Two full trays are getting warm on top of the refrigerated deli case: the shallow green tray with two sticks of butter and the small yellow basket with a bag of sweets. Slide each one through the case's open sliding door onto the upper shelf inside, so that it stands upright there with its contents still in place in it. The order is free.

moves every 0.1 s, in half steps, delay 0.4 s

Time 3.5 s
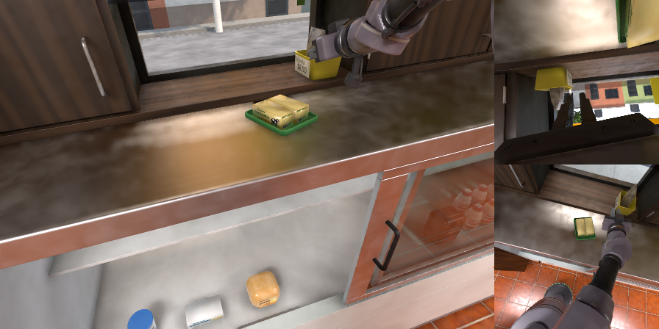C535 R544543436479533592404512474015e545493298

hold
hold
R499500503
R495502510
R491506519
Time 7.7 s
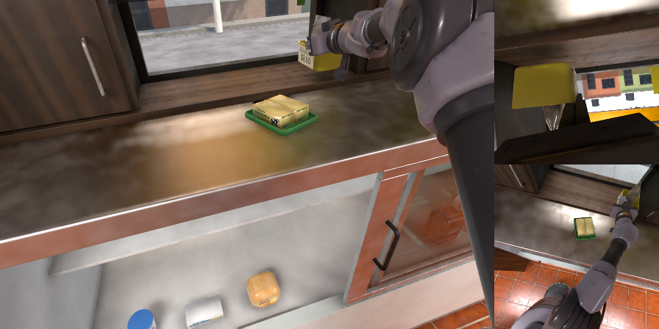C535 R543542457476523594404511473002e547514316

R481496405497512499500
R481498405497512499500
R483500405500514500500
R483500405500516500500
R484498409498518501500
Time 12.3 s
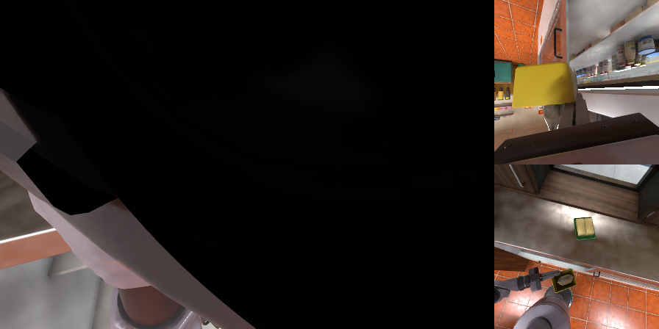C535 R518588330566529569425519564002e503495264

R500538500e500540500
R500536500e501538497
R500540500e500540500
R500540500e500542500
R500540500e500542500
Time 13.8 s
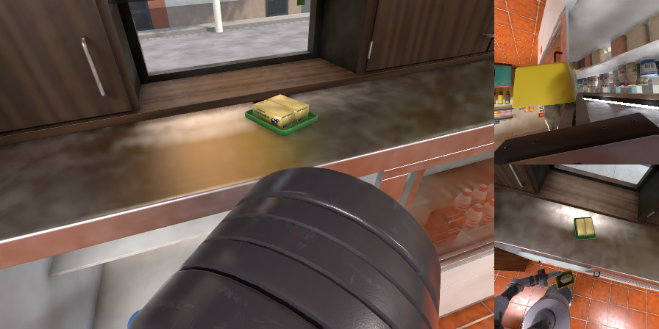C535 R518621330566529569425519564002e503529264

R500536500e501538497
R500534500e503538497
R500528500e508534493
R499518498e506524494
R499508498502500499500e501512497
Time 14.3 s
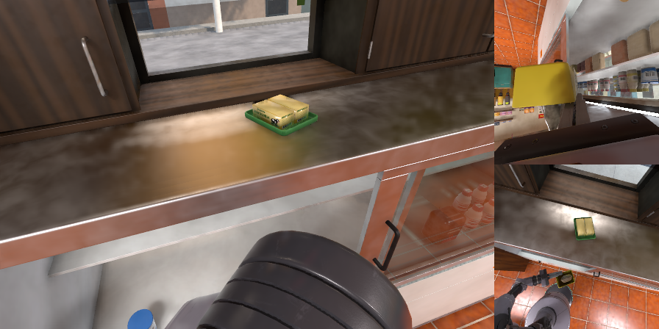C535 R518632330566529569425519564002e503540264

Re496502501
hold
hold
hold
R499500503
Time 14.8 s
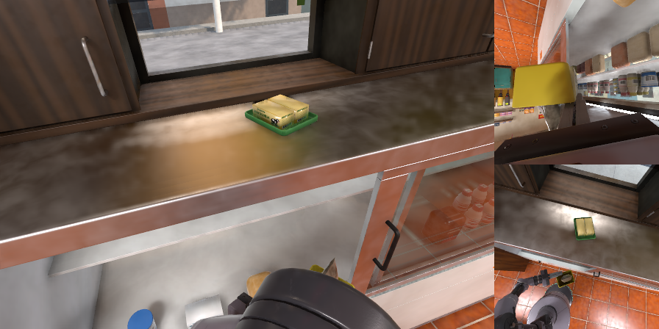C535 R518637330566528570425518564002e505547263

R495502512500496500500
R487502527500490500500
R478502545499484498500
R470502560499476498500
R464504572500470500500
R459504578500466500500
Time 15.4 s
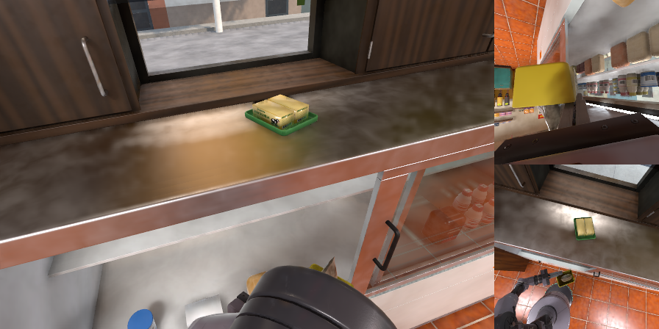C535 R518638331565528570424518563002e504547264

R457502578500464500500
R457502578500464500500
R459502576500464500500
R459502576500464500500
R458502574500464500500
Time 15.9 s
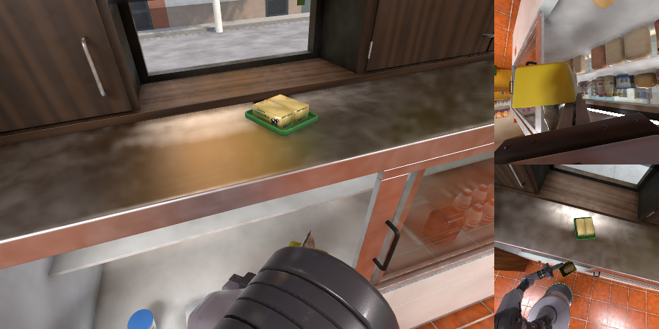C535 R510639348549528583413519545002e505549269

R458502574500462500500
R458502574500462500500
R459502576500464500500
R457502578501464502500
R458504580501466502500
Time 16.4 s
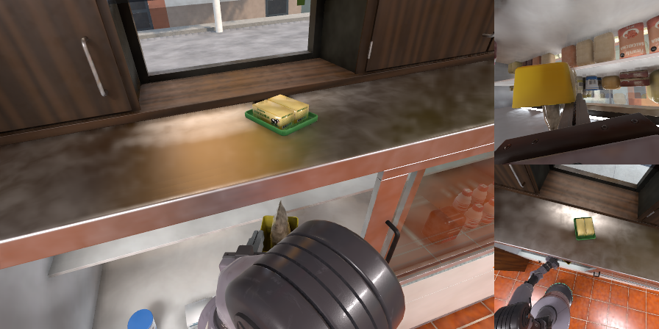C535 R499639370521528594403519516002e509550276

R459504582504470505500
R461506581505474509500
R469508575503482510500
R478510563502490508500
R483514547
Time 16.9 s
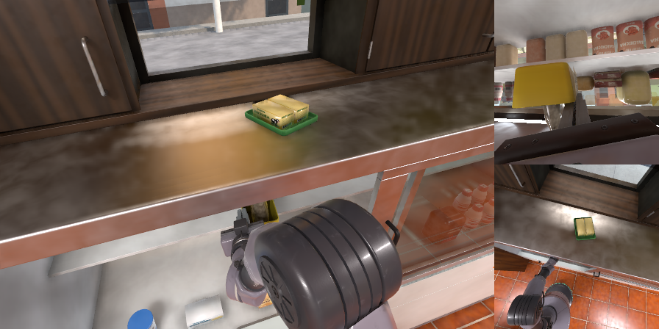C535 R487641392490528595403518484002e514555288

R488518535
R494518521501500502500
R499514509
R501508502
hold
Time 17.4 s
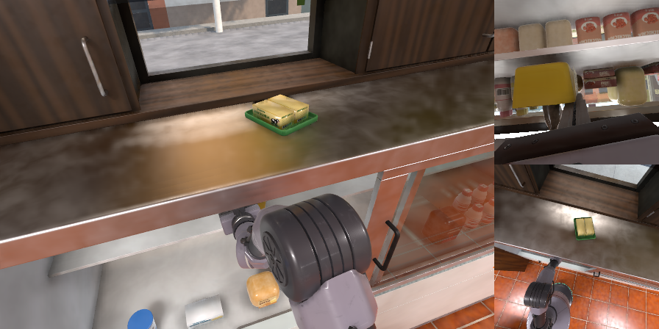C535 R479644411475525594405512472002e514564300

hold
R500500500500500500511
hold
hold
hold
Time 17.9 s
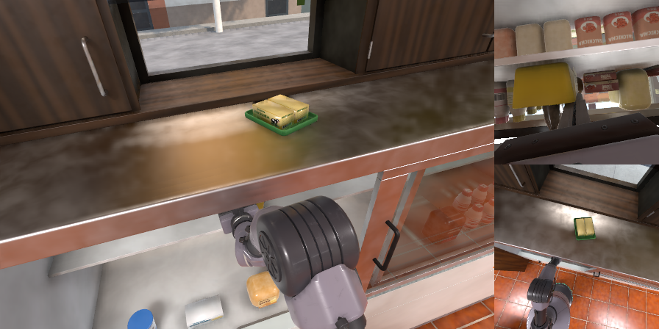C535 R478647414475524594405511471002e513567303

hold
R502492493
R505482482
R511474463
R517470447
R519472433
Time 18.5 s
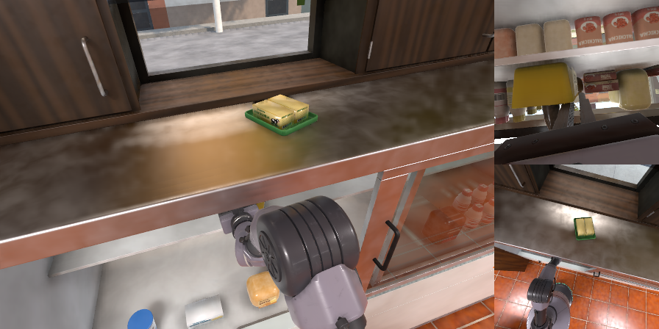C535 R478646413475524594405511471013e513567303

R520476429
R520482435
R517486447
R512490458
R507494469
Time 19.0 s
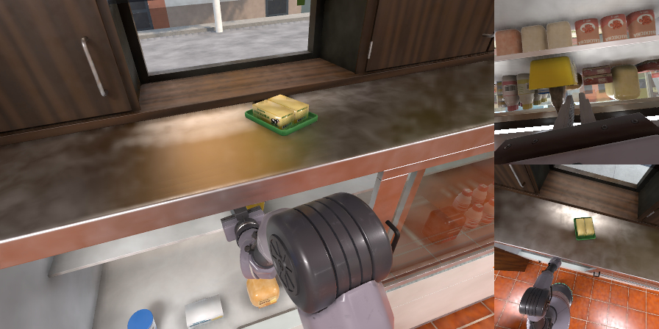C535 R482639400475524594405511471013e516559295

R503498484
hold
hold
hold
R505492490501506502503
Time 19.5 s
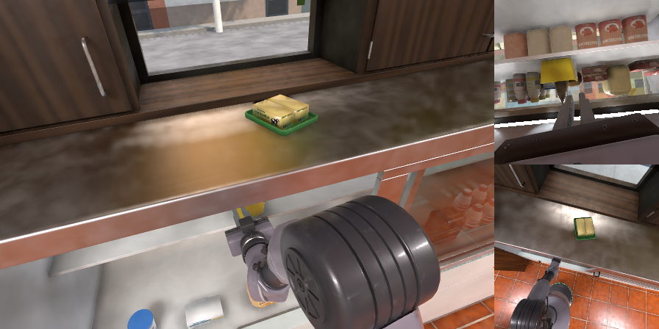C535 R486636387475524594405511471013e519552285

R512482479501514504500
R518472465500520506500
R525466452500526506500
R531458440499532504500
R537454430499536504500
R541452424499536504500
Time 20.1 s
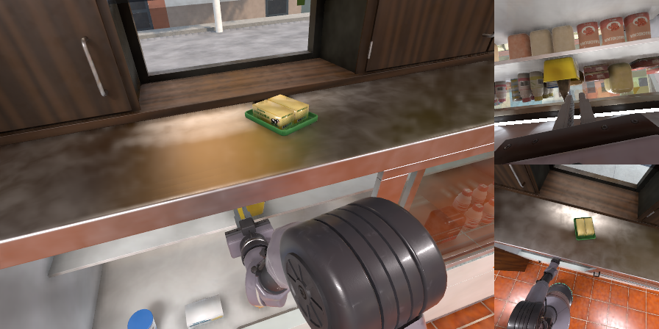C535 R487634385479524595403510476013e519550282

R543452422499536504500
R545448423499536503500
R544444426498534501500
R542438428496534501500
R540430435496532501500
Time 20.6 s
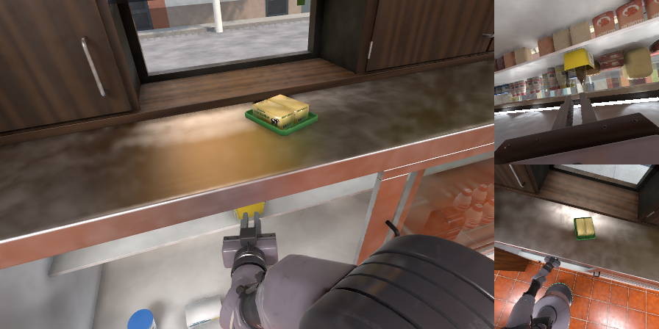C535 R496623368505524597400505504016e521542264

R538424442496530499500
R535418451496528501500
R530412463496528501500
R528406475494528502500
R520402492495528504500
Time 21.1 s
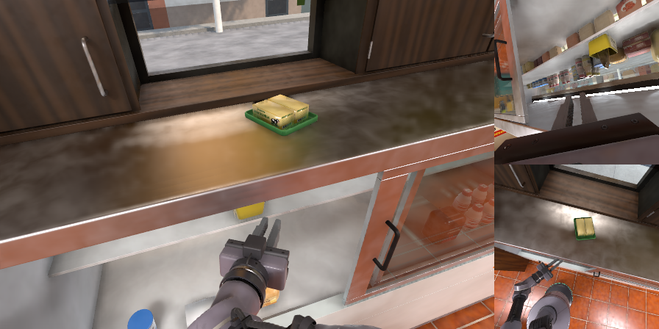C535 R508606347532526591406503533016e533539245

R515402508495526506500
R507410529495524506500
R498418549497524505500
R490430568498522507500
R485444580498520507500
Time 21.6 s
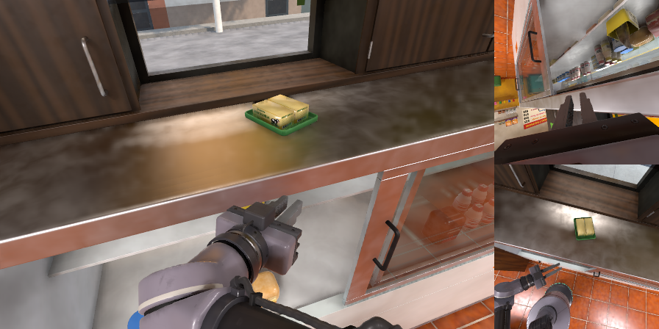C535 R516582338552532579416503554016e542539239

R485456586500518506500
R484466589502516506500
R488474588502512506500
R492482582503510503500
R501490569503508503500
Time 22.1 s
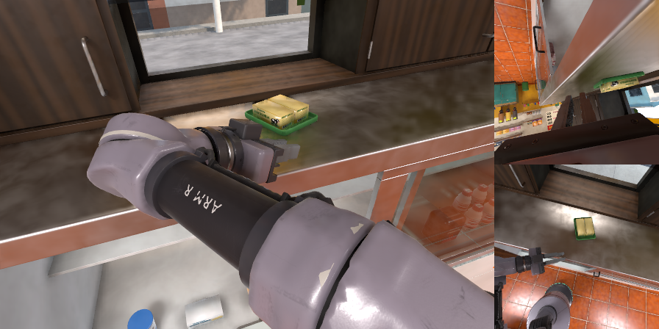C535 R515561352565541565429500571016e527540252

R505496557503504501500
R511498541
R512500526504500499500
R508500512
hold
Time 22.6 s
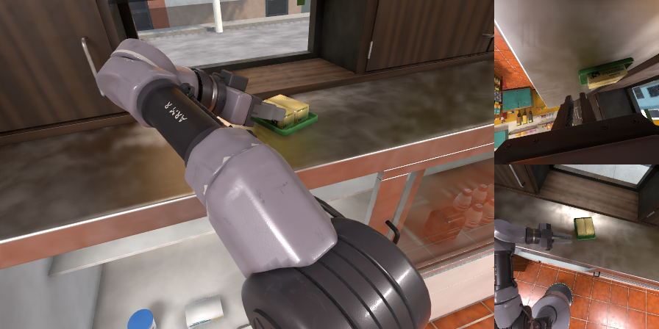C535 R512556374570546555439497579016e511550277

hold
hold
R509506508
R519512513
R530522522
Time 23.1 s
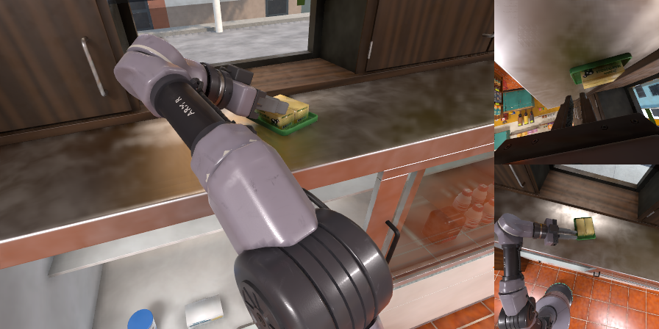C535 R514556380570545555440496580016e509552282

R537532526
R540540527
R537540526
R527538519
R516536512
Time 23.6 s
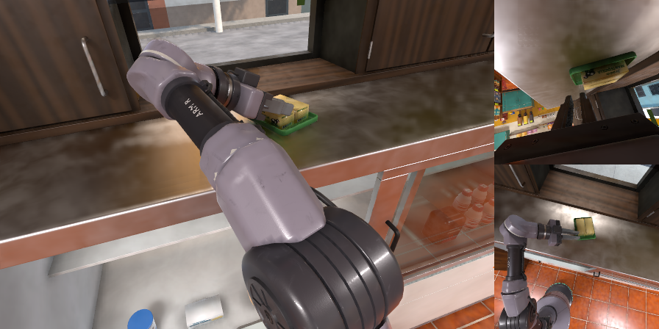C535 R518558383570545555440496580016e511552282

R508526506
R505518503
R503510501
hold
hold
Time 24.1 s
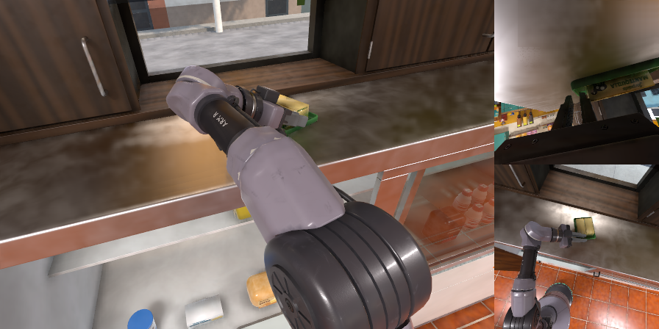C535 R527569389570545555440496580016e516551282

R498502501498500501484
hold
hold
hold
hold
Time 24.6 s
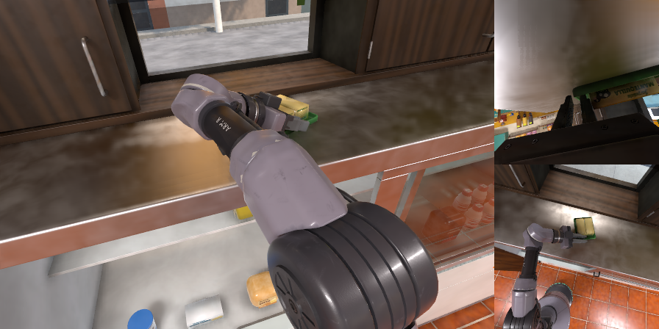C535 R527571390570545555440496580016e516550282

hold
hold
hold
R501496502
R500486500
R503472495
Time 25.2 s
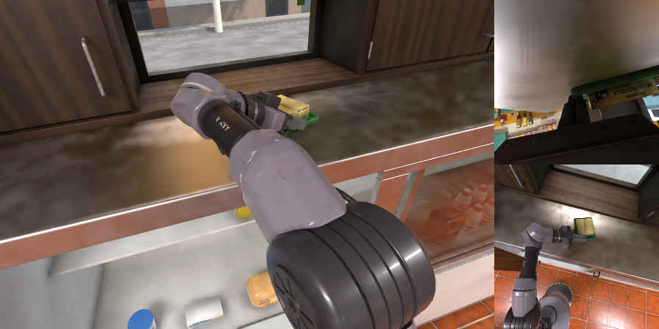C535 R527571389570545555440497580003e516550282

R504464486
R505468482
R505478482
R503486489
R501494496
hold
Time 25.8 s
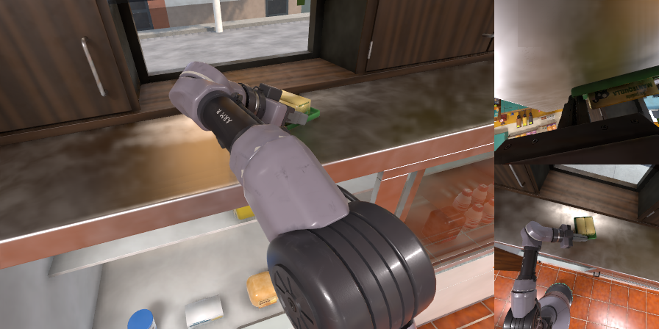C535 R528567388570546555440497580003e516550281

R500498500503500501500
hold
R501498497
R503496489504500501500
R504494474505500503500
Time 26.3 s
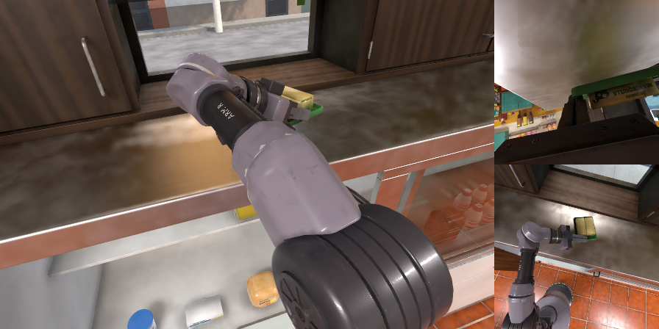C535 R528564386570546555440497580003e517549279

R502488453506498506500
R499484437509496508500
R493480423506490505500
R486478414501484502500
R481478412501480502500
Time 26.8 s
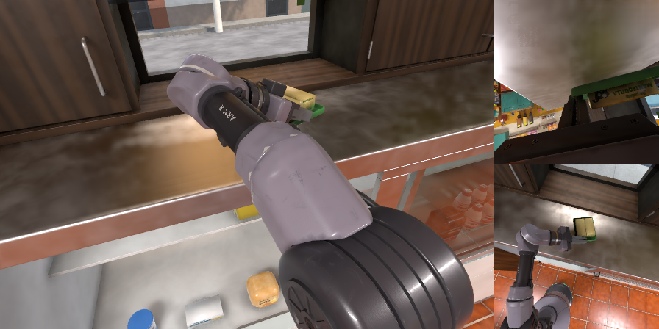C535 R529563383570545556440495579003e519547276

R476480411501478502500
R474484412499476503500
R471488413499472503500
R469492413499470503500
R467496414499470503500
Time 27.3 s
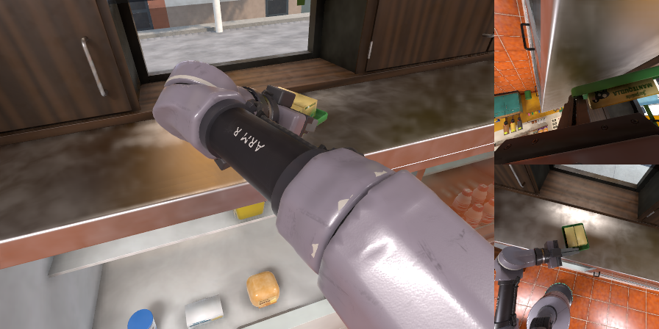C535 R526558362560544566430490570003e530539252

R466504418498470501500
R465512421500468500500
R464518425501468502500
R463526430499468503500
R461536435497468503500
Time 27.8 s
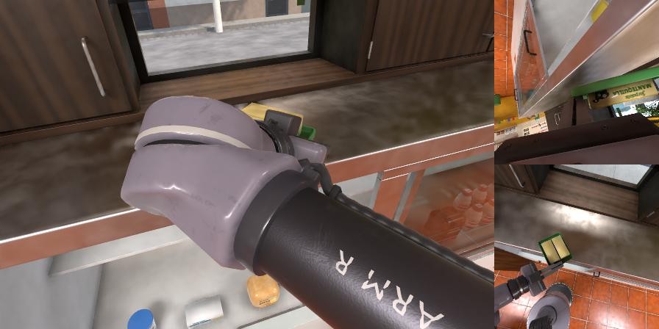C535 R518556338540544580413491548003e549540231

R458544438499468503500
R453554443498468501500
R447564452498470501500
R446572467498476501500
R446578481498482501500
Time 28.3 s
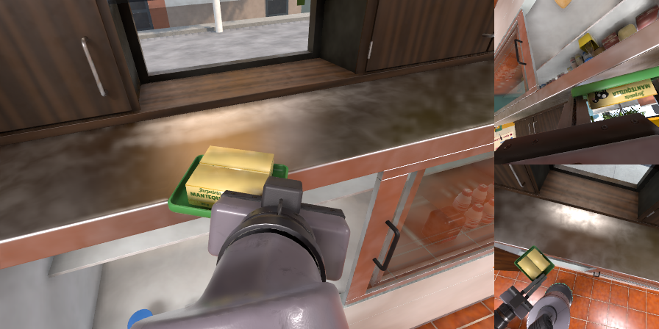C535 R508562318513544589402491519003e572548230

R445580498
R447580512499494503500
R449578524499496503500
R454574533499498503500
R457572543499502503500
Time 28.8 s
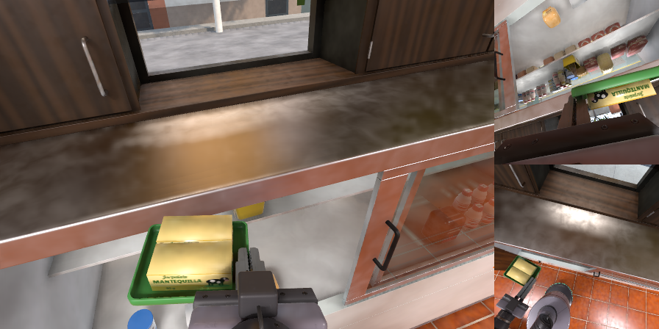C535 R494580307491544589401491495003e579550240

R461570550
R465566555501502502500
R470564558501502502500
R474562565
R477558568501500502500
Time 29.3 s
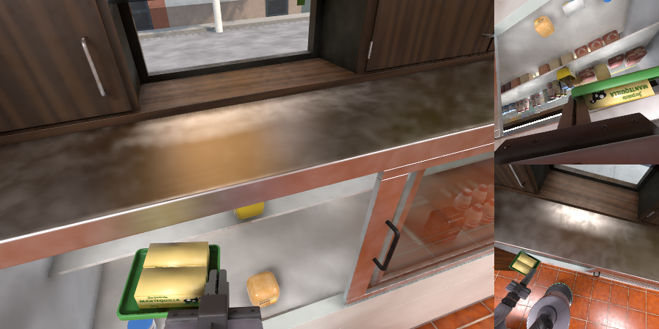C535 R481601315491545589401491495003e559542238

R481556573
R482554575501498502500
R487552578501496502500
R489548579501496502500
R492546580501494502500
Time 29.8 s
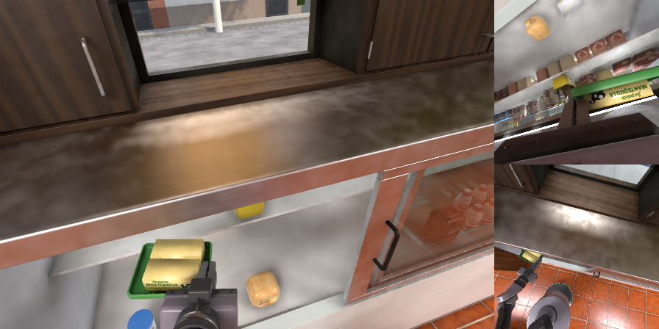C535 R473619332494545589400491497003e533539244

R494546581501494502500
R495544583501494502500
R495542585501494502500
R497540585503494501500
R497538585503492501500
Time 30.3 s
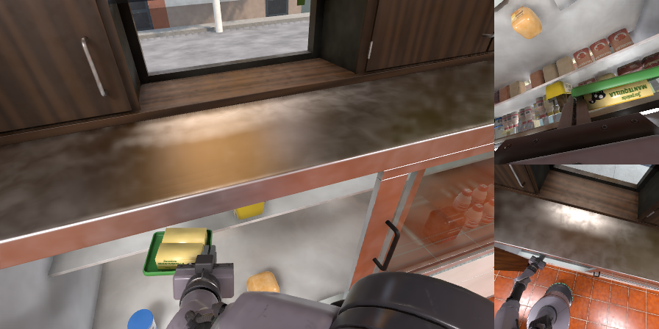C535 R469634354491545589401491495003e516543260

R494538588503492501500
R494536588502494499500
R493532586501492497500
R490526583503492497500
R489522573503494497500
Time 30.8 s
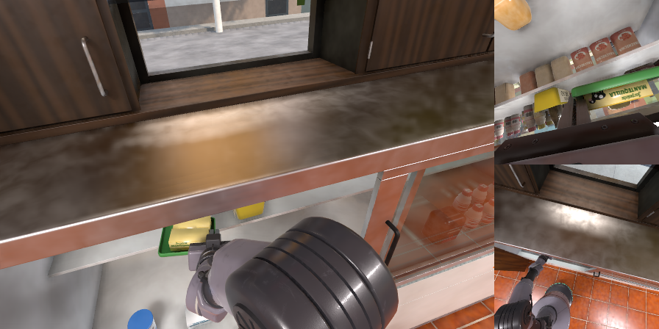C535 R468646377486545588401491489003e508552279

R486518563501496497500
R488516550502498499500
R490516537503498501500
R494516521
R497512509
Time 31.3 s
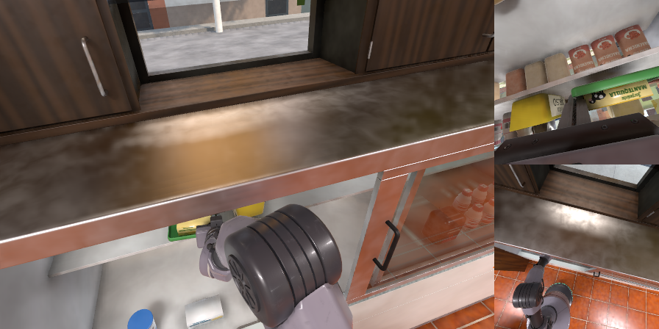C535 R466655400483545587402495483003e505564295

R499506503
hold
hold
R501502502498500501510
hold
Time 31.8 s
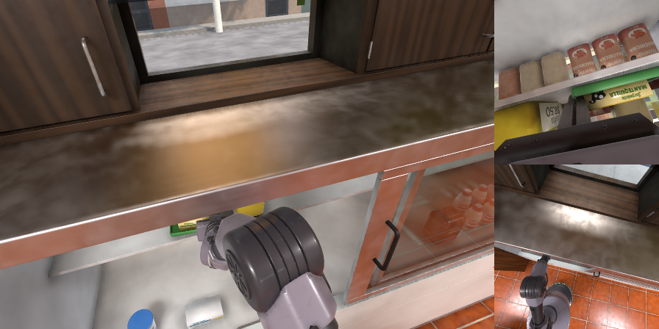C535 R464660409482545588402496482003e503571302

hold
hold
R500502500
hold
R499500498
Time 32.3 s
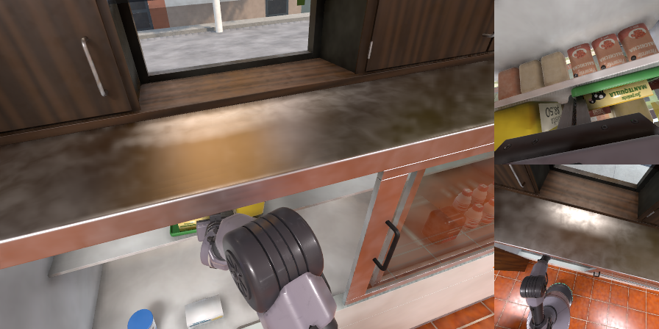C535 R464660409482545588402497482003e503571302

R501492496
R502482487
R505474469
R509472449500500500540
R513472429500502500540
R517474415500502500540
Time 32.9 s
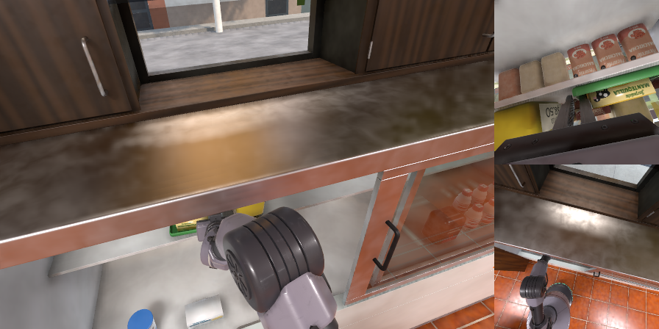C535 R464659408482545587402496482013e503570301

R523478407500506500540
R527482406500512500540
R529484405499518498540
R531484406499524498540
R534484408499526498532
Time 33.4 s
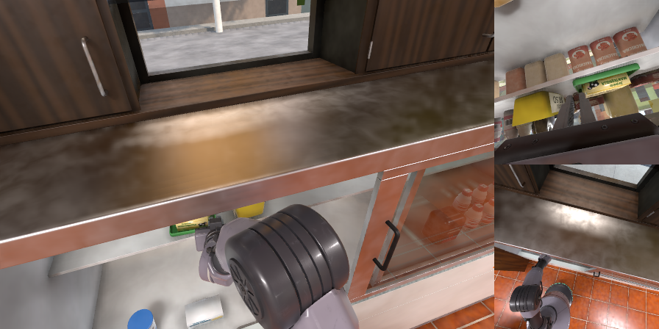C535 R467652392482545588402496482017e506559290

R535486410499526498500
R534488416498524501500
R532488427500520500500
R525490440499516498500
R520492450499514498500
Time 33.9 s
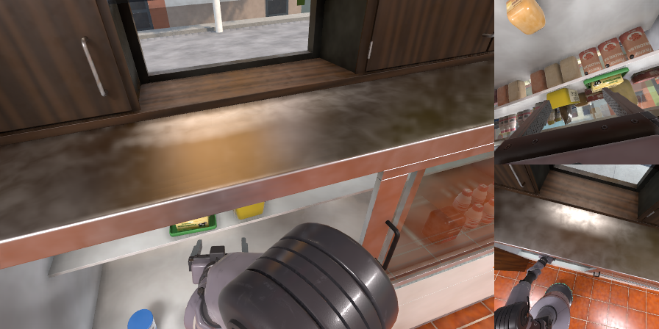C535 R475647366497545589400496498110e507549273

R517494461499512498500
R512494471500508500500
R508498485
R503500495
hold
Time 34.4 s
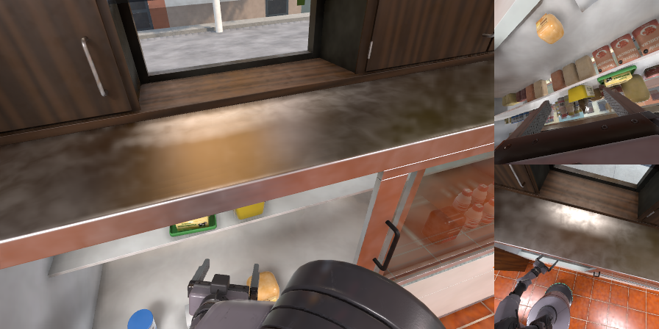C535 R482644347511545589401496514110e509545262

hold
hold
hold
hold
hold
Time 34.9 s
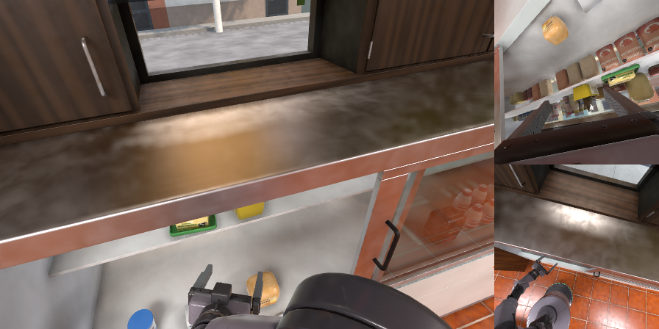C535 R484643343514545588402496518110e510544260

hold
hold
hold
hold
hold
